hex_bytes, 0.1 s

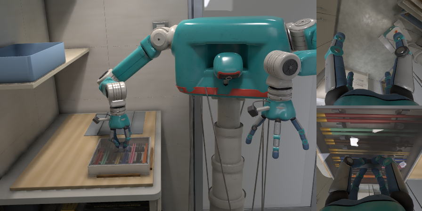R -166 525 1209, 2 100 -2, 70 0 71, 19, tips 0 -15 121, 16 0 123, 0 17 122, -17 0 122. L 305 376 838, 0 100 0, -94 0 35, 126, tips 0 73 123, 73 0 123, 0 -73 123, -73 0 123. Base. Camera 1387, -1 29 96, 100 4 0

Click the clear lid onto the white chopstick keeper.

802800832800800800F83800800800800800800800800800800800800800800800800800800000800800800800800800800800800800800800800800800
